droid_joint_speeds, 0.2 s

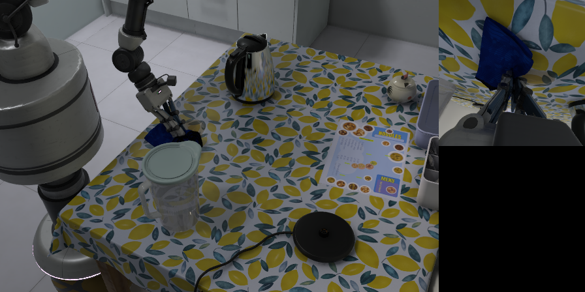R joints 12 66 134 -143 48 21, 346 -184 35, 23 -50 -83, 90 43 -1, 5. Torso joints 126. Camera -107 -1174 949, 38 63 -68, 83 -56 -6

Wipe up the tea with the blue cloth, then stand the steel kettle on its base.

[-0.37, -0.04, -0.16, 0.19, -0.18, -0.12, 1.00, 0.000]
